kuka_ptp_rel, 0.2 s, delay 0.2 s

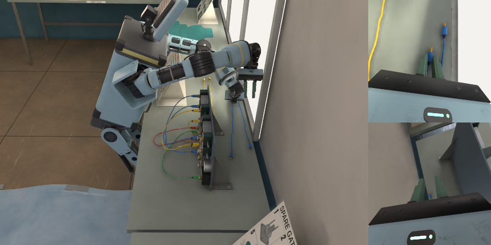R joints 143 20 -121 74 96 -110 135, 567 -279 361, -4 -64 -77, -100 7 0, 26. L joints 105 4 -123 56 75 -89 143, 586 193 22, 8 64 -76, 99 -12 0, 12. Torso joints 443. Base. Camera 232 -1616 1218, 2 80 -61, 100 -1 1

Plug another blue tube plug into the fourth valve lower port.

R: PTP_REL {A1 -0.02, A2 0.09, A3 -0.03, A4 -0.01, A5 -0.04, A6 0.06, A7 -0.07}
L: PTP_REL {A1 1.66, A2 4.60, A3 -0.18, A4 6.83, A5 -1.11, A6 -0.27, A7 2.09}
L: GRIP(0.0)
